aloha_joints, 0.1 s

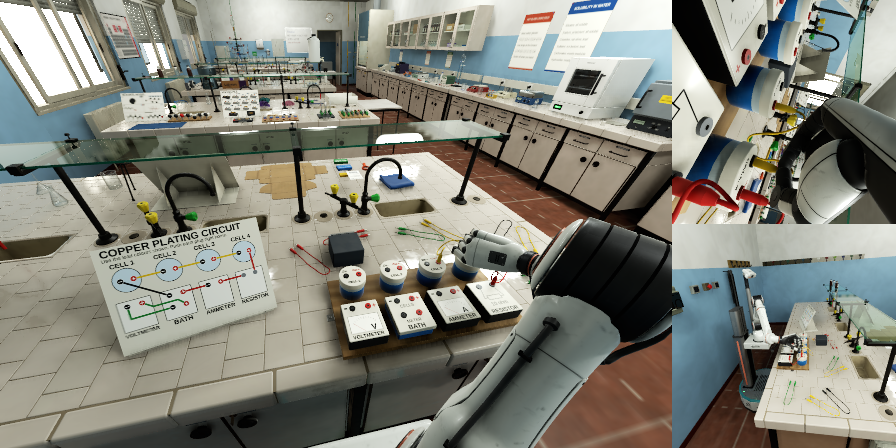R joints 62 26 104 57 85 135, 570 -416 1043, 85 -31 -42, 36 93 3, 0, tips 25 58 155, 27 75 157, 9 62 91, -14 59 81, -31 59 73. Torso joints 516. Base. Camera 27 139 1599, 80 -15 -58, -18 -98 0
[1.074, 0.453, 1.823, 0.993, 1.477, 2.358, 0.00, 0.025, 0.058, 0.155, 0.027, 0.075, 0.157, 0.009, 0.062, 0.091, -0.014, 0.059, 0.081, -0.031, 0.059, 0.073, 0.516, 0.000, 0.000, 0.000]

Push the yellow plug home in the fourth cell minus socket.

[1.074, 0.456, 1.822, 0.995, 1.477, 2.350, 0.00, 0.025, 0.066, 0.150, 0.029, 0.065, 0.152, 0.009, 0.064, 0.089, -0.014, 0.060, 0.079, -0.030, 0.059, 0.072, 0.516, 0.000, 0.000, 0.000]
